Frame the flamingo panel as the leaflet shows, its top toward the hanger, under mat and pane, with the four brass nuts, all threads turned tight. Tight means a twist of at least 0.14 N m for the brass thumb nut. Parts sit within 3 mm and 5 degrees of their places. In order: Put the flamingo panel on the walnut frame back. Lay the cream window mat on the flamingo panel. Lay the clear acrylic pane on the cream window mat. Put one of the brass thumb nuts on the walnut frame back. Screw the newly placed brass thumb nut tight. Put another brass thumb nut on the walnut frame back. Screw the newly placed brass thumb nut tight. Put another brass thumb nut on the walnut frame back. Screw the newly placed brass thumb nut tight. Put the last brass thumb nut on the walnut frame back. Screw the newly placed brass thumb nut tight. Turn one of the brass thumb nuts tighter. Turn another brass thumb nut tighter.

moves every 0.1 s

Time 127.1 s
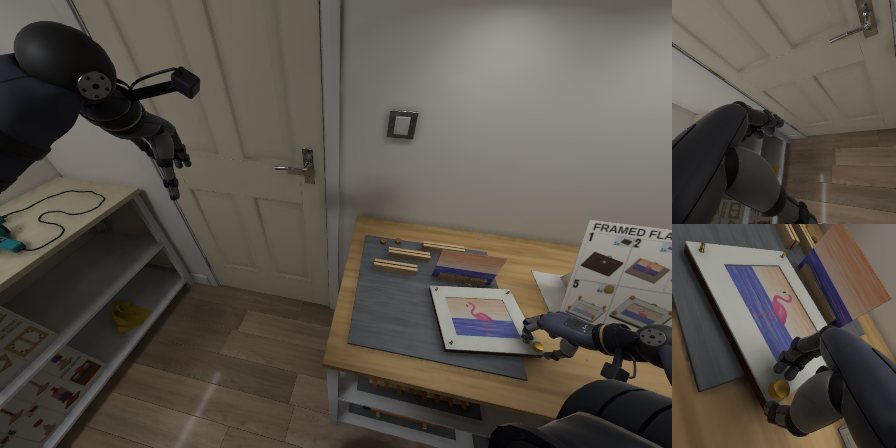C542 R626660317500600500443500582031t515524624i524569625m506570625r490540566l479539559e619595223 L426561353500600500529500404096t515512623i521394624m504394625r487393622l472396602e386550276

R500499500500450500500
R501500500499448500500
R501500500499448500500
R500500500500448500500
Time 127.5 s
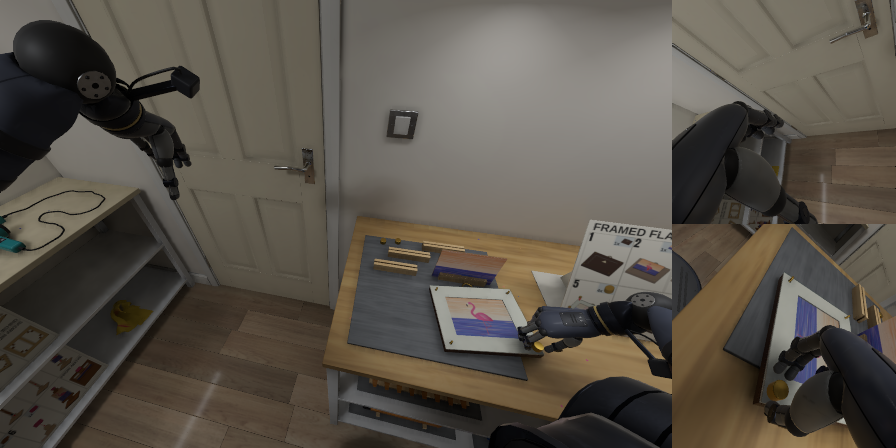C542 R626660317500600501402500520031t515524624i524569625m506570625r490540566l478539559e625592242 L426561353500600500529500404096t515512623i521394624m504394625r487393622l472396602e385550276

R500499500500447500500e511479550
R501499500499447499500
R502499499499451499500
R501500499499468500500
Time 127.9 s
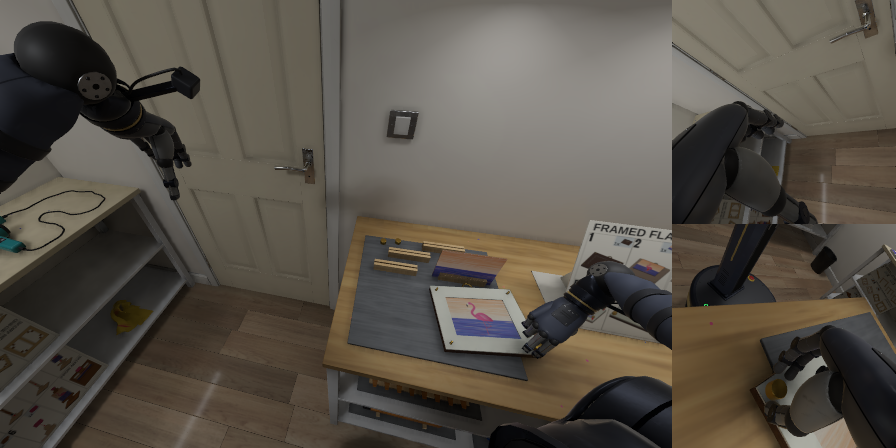C542 R626660317500600500414500449031t515524624i524569625m506570625r490540566l478539559e629585261 L426561353500600500529500404096t515512623i521394624m504394625r487393622l472396602e385550276

hold
R500500499500498500500
hold
Rt500503500i500498500m500497500
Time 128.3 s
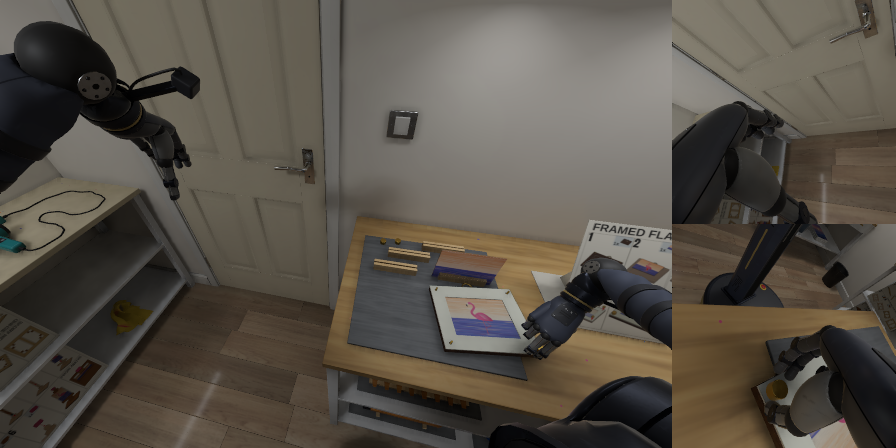C542 R626660317500600500417500445031t515524624i524569625m506570625r490540566l478539559e628584264 L426561353500600500529500404096t515512623i521394624m504394625r487393622l472396602e385550276

Rt500505500i500496500m500495500
Ri500496500m500495500
R501500500500501500500t500504500i500496500m500495500
Rt500499500i500496500m500495500
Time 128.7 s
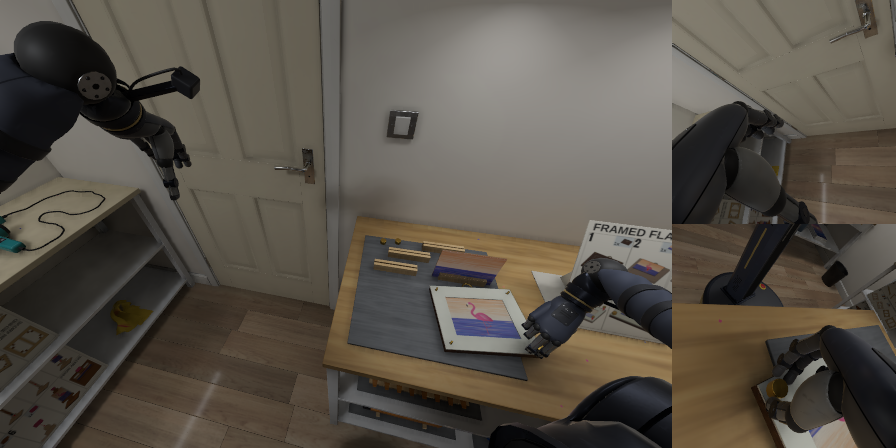C542 R626660317500600500416500445020t515529624i524564625m506564625r490540566l478539559e628584263 L426561353500600500529500404096t515512623i521394624m504394625r487393622l472396602e385550276

R501500500500501500500t500499500i500496500m500495500
R501500501500501500500i500496500m500495500
R500500501500502500500i500496500m500499500e501497501
R500501500500504500500t500502500i500499500m500498499
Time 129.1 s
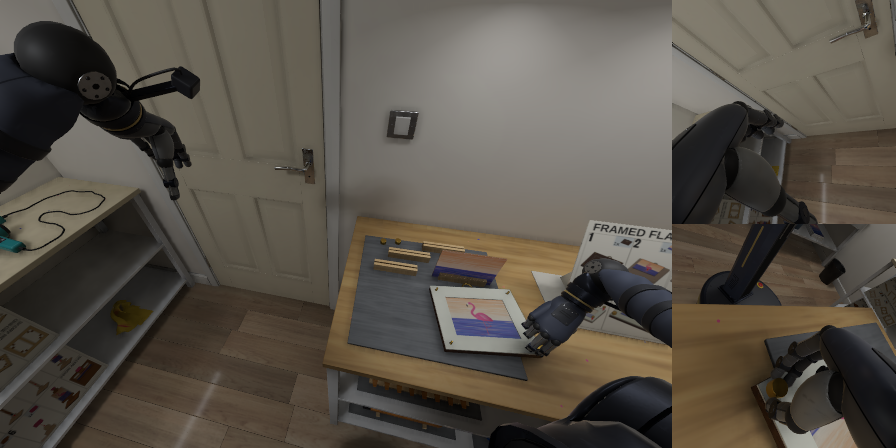C542 R626660317500600500415500447019t515527624i524561626m506561626r490540566l478539559e629584264 L426561353500600500529500404096t515512623i521394624m504394625r487393622l472396602e386550276

R501500500500511500500t500508498i499498499m500496498r500500499
R501500500500520500500t501513497i499495498m500493497r500500497l501501498
R500500500500533500500t501513496i499494498m500492497
R499500500500545500500r500500497l501501497
